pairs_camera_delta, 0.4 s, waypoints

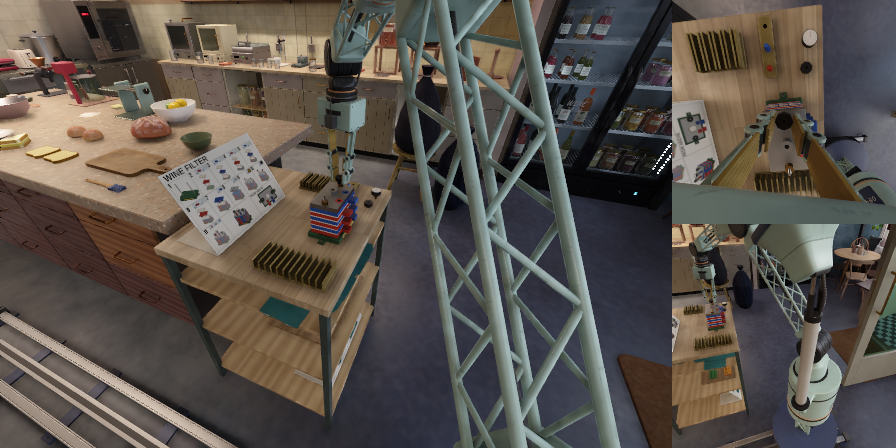R 14 -165 955, -1 80 60, 80 36 -47, 32. Base. Head -16 37. Camera 1465, 0 -80 -60

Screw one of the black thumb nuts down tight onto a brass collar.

position x=+0 y=+0 z=+0 rotation rx=-0.1 ry=+30.4 rz=+23.3 grip=-7 | base forward=+0 left=+0 turn_left=+0.0 | head pan=+0.1 tilt=+0.0
